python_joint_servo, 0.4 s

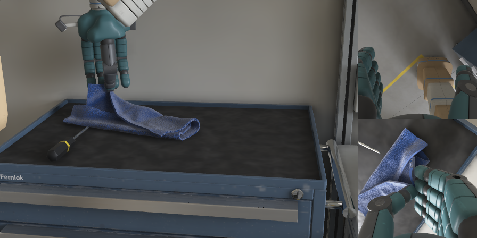R joints 33 48 57 41 -98 6, 545 -591 97, 0 -1 -100, 94 -35 0, 0, tips 0 -12 180, 43 5 183, 14 5 183, -14 5 183, -43 5 183. L joints 49 13 57 15 -105 97, 653 241 98, 0 0 -100, 0 -100 0, 156, tips 0 97 180, 43 -93 183, 14 -93 183, -14 -93 183, -43 -93 183. Torso joints 728. Camera -586 -41 407, 79 -53 -32, -57 -82 -3
right.servo_j([0.583, 0.835, 0.994, 0.718, -1.710, 0.100])
right.gripper.move(0.000)
right.move_thumb(0.000, -0.012, 0.180)
right.move_index(0.043, 0.005, 0.183)
right.move_middle(0.014, 0.005, 0.183)
right.move_ring(-0.014, 0.005, 0.183)
right.move_little(-0.043, 0.005, 0.183)
left.servo_j([0.855, 0.226, 1.003, 0.259, -1.829, 1.698])
left.gripper.move(0.156)
left.move_thumb(0.000, 0.097, 0.180)
left.move_index(0.043, -0.093, 0.183)
left.move_middle(0.014, -0.093, 0.183)
left.move_ring(-0.014, -0.093, 0.183)
left.move_little(-0.043, -0.093, 0.183)
torso.move(0.728)

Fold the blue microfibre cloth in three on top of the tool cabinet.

right.servo_j([0.631, 0.841, 0.951, 0.708, -1.731, 0.220])
right.move_thumb(0.000, 0.016, 0.164)
right.move_index(0.043, -0.007, 0.178)
right.move_middle(0.014, -0.007, 0.178)
right.move_ring(-0.014, -0.007, 0.178)
right.move_little(-0.043, -0.007, 0.178)
left.servo_j([0.854, 0.225, 1.004, 0.259, -1.830, 1.698])
